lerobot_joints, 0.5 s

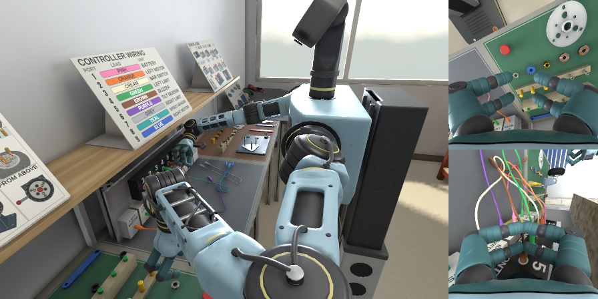R joints 63 35 -73 47 140 -78 -99, 565 -141 146, -7 90 -43, -1 43 90, 0, tips 19 -5 108, 19 5 108, -19 6 109, -19 -7 110. L joints 109 93 -116 135 84 -86 -71, 328 329 172, 0 0 -100, 39 92 0, 26, tips 19 21 109, 19 -21 109, -19 -21 109, -19 21 109. Torso joints 737. Base. Camera 99 666 660, 28 -85 -44, -96 -29 -4
{"right_j1.pos": 63.0, "right_j2.pos": 34.7, "right_j3.pos": -73.3, "right_j4.pos": 46.9, "right_j5.pos": 140.0, "right_j6.pos": -78.0, "right_j7.pos": -98.9, "right_grip.pos": 0, "right_thumb_x.pos": 18.6, "right_thumb_y.pos": -4.8, "right_thumb_z.pos": 107.6, "right_index_x.pos": 18.6, "right_index_y.pos": 5.0, "right_index_z.pos": 107.9, "right_middle_x.pos": -18.6, "right_middle_y.pos": 6.4, "right_middle_z.pos": 109.3, "right_ring_x.pos": -18.6, "right_ring_y.pos": -6.8, "right_ring_z.pos": 109.6, "left_j1.pos": 108.9, "left_j2.pos": 93.4, "left_j3.pos": -115.8, "left_j4.pos": 135.0, "left_j5.pos": 84.3, "left_j6.pos": -85.7, "left_j7.pos": -70.6, "left_grip.pos": 24, "left_thumb_x.pos": 18.6, "left_thumb_y.pos": 21.2, "left_thumb_z.pos": 108.7, "left_index_x.pos": 18.6, "left_index_y.pos": -21.3, "left_index_z.pos": 109.2, "left_middle_x.pos": -18.6, "left_middle_y.pos": -20.9, "left_middle_z.pos": 109.0, "left_ring_x.pos": -18.6, "left_ring_y.pos": 21.2, "left_ring_z.pos": 108.9, "t1.pos": 737.2, "forward.pos": 0.0, "left.pos": 0.0, "turn_left.pos": 0.0}

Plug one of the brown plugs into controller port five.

{"right_j1.pos": 60.9, "right_j2.pos": 41.7, "right_j3.pos": -72.2, "right_j4.pos": 57.0, "right_j5.pos": 140.6, "right_j6.pos": -75.4, "right_j7.pos": -96.9, "right_grip.pos": 20, "right_thumb_x.pos": 18.6, "right_thumb_y.pos": -19.7, "right_thumb_z.pos": 109.0, "right_index_x.pos": 18.6, "right_index_y.pos": 20.5, "right_index_z.pos": 108.8, "right_middle_x.pos": -18.6, "right_middle_y.pos": 21.8, "right_middle_z.pos": 109.0, "right_ring_x.pos": -18.6, "right_ring_y.pos": -21.8, "right_ring_z.pos": 108.9, "left_j1.pos": 109.0, "left_j2.pos": 93.8, "left_j3.pos": -115.7, "left_j4.pos": 135.4, "left_j5.pos": 84.2, "left_j6.pos": -85.8, "left_j7.pos": -70.6, "left_grip.pos": 24, "left_thumb_x.pos": 18.6, "left_thumb_y.pos": 21.3, "left_thumb_z.pos": 108.5, "left_index_x.pos": 18.6, "left_index_y.pos": -21.2, "left_index_z.pos": 108.6, "left_middle_x.pos": -18.6, "left_middle_y.pos": -20.5, "left_middle_z.pos": 109.1, "left_ring_x.pos": -18.6, "left_ring_y.pos": 20.8, "left_ring_z.pos": 109.0, "t1.pos": 737.2, "forward.pos": 0.0, "left.pos": 0.0, "turn_left.pos": 0.0}
